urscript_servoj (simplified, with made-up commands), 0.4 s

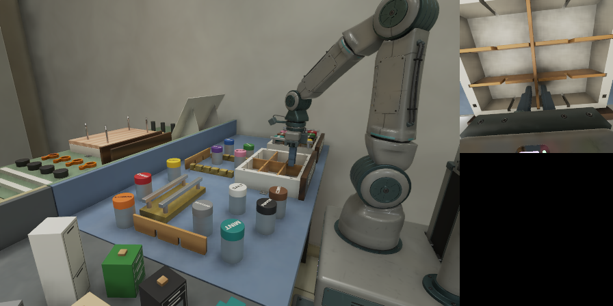R joints -9 -3 -45 134 -2 48 -34, 307 -187 69, 0 1 -100, -2 -100 -1, 18. Torso joints 367. Base. Camera 181 673 363, 38 -87 -30, -91 -41 2
servoj([-0.1553, -0.0476, -0.7890, 2.3366, -0.0382, 0.8403, -0.5883])
rq_move(213)
set_torso([0.367])
set_base([0.000, 0.000, 0.0000])

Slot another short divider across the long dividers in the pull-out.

servoj([-0.2075, -0.1859, -0.6265, 2.2971, -0.1226, 1.0001, -0.3243])
set_base([0.000, 0.000, -0.0002])
